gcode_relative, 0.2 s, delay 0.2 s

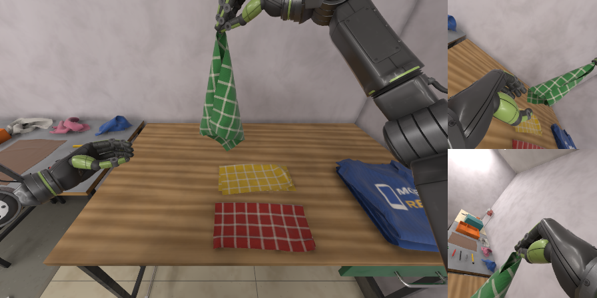R 612 8 1287, 27 73 -63, 21 60 77, 0, tips 14 43 125, 22 49 125, 4 50 125, -13 47 121, -28 49 109. L 458 246 1035, 26 -96 -6, -97 -26 -1, 34, tips 15 -22 124, 21 -71 126, 4 -71 125, -13 -72 122, -28 -74 109. Base. Head 0 36. Camera 124 2 1295, 80 0 -60, 0 -100 0

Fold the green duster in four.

T2 G91 G1 X0.0 Y0.0 Z0.0 A0.0 B0.0 C0.0 S34.0
